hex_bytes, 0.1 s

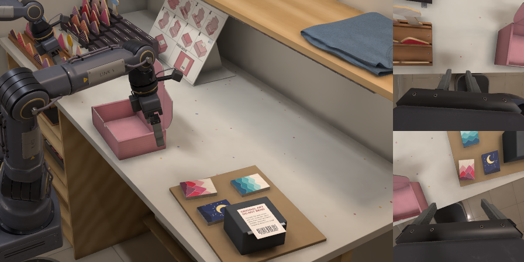R -93 843 1395, 17 98 6, 28 1 -96, 109. L -442 911 1900, 34 94 5, 47 -13 -87, 34. Base. Camera 1043, 1 52 86, 100 -2 0

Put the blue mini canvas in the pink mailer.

80680C7FC8008008000127FE7FB8007F77FB805B0B800800800
